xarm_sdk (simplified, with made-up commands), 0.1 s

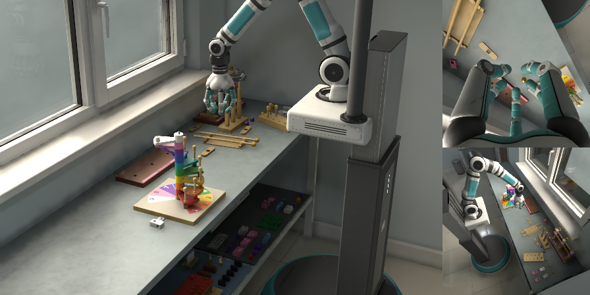R 508 36 971, -1 1 -100, 10 99 0, 39, tips 0 -28 147, 26 -8 147, 16 22 147, -16 22 146, -26 -8 147. Base. Camera -553 2126 1865, 41 -81 -41, -89 -45 0
arm.set_servo_cartesian([508.1, 36.1, 970.8, 179.7, -0.8, 174.2])
arm.set_gripper_position(211)
arm.move_thumb(0.0, -27.7, 146.6)
arm.move_index(26.1, -8.5, 147.0)
arm.move_middle(16.1, 22.3, 146.9)
arm.move_ring(-16.3, 22.3, 146.4)
arm.move_little(-26.1, -8.2, 146.8)
base.move(0.0, 0.0, 0.0)

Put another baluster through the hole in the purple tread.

arm.set_servo_cartesian([505.3, -17.8, 962.5, 179.9, -0.7, 169.2])
arm.set_gripper_position(214)
arm.move_thumb(0.0, -27.5, 146.5)
arm.move_index(26.0, -8.4, 147.0)
arm.move_middle(16.2, 21.9, 146.2)
arm.move_ring(-16.0, 22.9, 146.6)
arm.move_little(-26.6, -8.6, 146.4)
